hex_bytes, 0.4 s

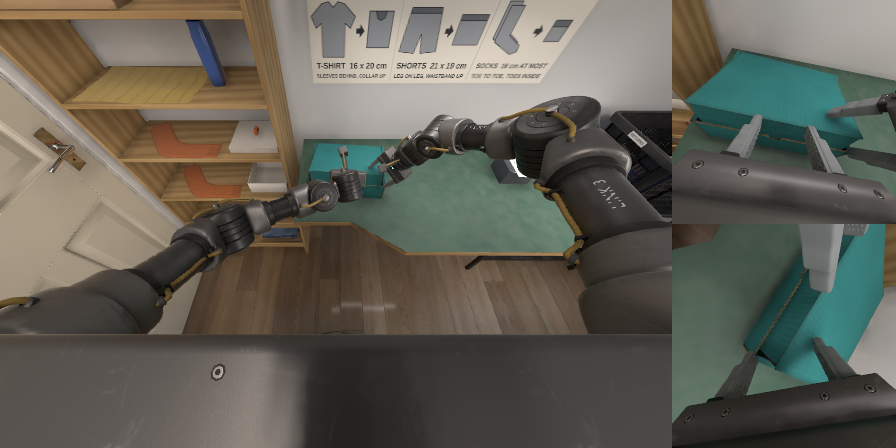R 159 602 597, -37 86 34, -63 -50 59, 78. L 43 567 574, 6 58 81, 100 1 -8, 59. Base. Head 0 57. Camera 711, 0 84 54, 100 0 0

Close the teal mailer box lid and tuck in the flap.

8008008008008008004B68D47589348096A180F758800800800800800
